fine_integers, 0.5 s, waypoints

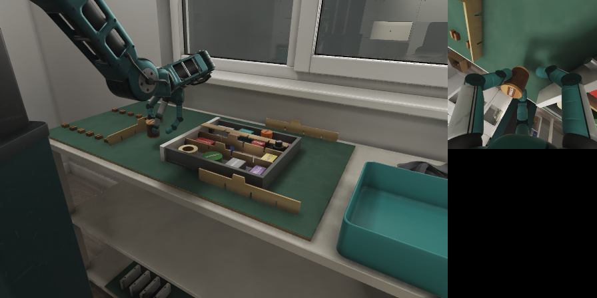R 473 -43 78, -24 35 -91, -45 -87 -21, 47, tips 0 -30 152, 31 18 153, -26 15 155. Base. Camera -342 -352 407, 89 10 -43, 12 -99 1
47326,-4342,7786,-27424,6074,4632,4718,0,-2955,15209,3130,1807,15260,-2596,1499,15481,0,0,0

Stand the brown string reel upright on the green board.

47426,-4442,4293,-27438,6091,4606,3251,0,-2422,15052,3130,1849,15266,-1919,1112,15292,0,0,2
